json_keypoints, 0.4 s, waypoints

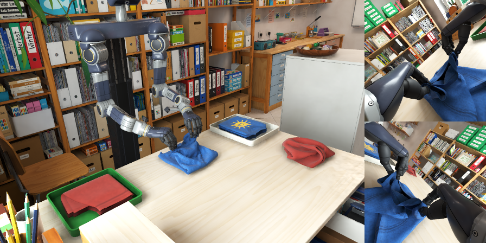R 556 -110 99, 42 30 -85, 69 50 52, 0, tips 17 39 125, 21 52 126, 8 50 127, -13 47 122, -28 49 110. L 540 35 98, 47 -22 -86, -78 36 -52, 0, tips 15 -37 125, 21 -50 126, 5 -50 125, -13 -47 122, -28 -49 109. Base. Camera 1479 -865 717, -69 61 -38, 68 73 -5
{"right": {"points": [505.3, -145.9, 201.3, 549.2, -114.6, 93.7, 563.1, -104.6, 104.1], "thumb": [16.9, 38.9, 125.1], "index": [20.5, 52.1, 126.1], "middle": [7.7, 49.7, 126.6], "ring": [-12.6, 47.2, 121.7], "little": [-28.0, 49.4, 109.7]}, "left": {"points": [484.6, 61.6, 201.2, 532.6, 38.3, 93.3, 548.1, 31.1, 103.6], "thumb": [15.2, -37.4, 124.5], "index": [21.3, -50.5, 125.7], "middle": [4.8, -50.1, 124.8], "ring": [-12.8, -47.3, 121.9], "little": [-28.0, -49.3, 108.7]}, "base": [0.0, 0.0, 0.000]}

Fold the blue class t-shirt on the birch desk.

{"right": {"points": [473.6, -149.8, 170.8, 521.8, -115.6, 65.9, 535.3, -105.8, 77.3], "thumb": [19.1, 73.2, 107.5], "index": [19.3, 31.1, 116.1], "middle": [4.7, 37.8, 119.9], "ring": [-12.6, 47.8, 121.5], "little": [-27.9, 49.4, 109.7]}, "left": {"points": [453.1, 61.8, 170.9, 506.1, 35.9, 66.0, 521.0, 28.7, 77.2], "thumb": [19.2, -69.7, 108.8], "index": [19.1, -31.1, 116.8], "middle": [4.5, -42.0, 120.8], "ring": [-12.7, -47.5, 121.9], "little": [-27.9, -49.2, 108.7]}, "base": [0.3, 0.0, 0.000]}
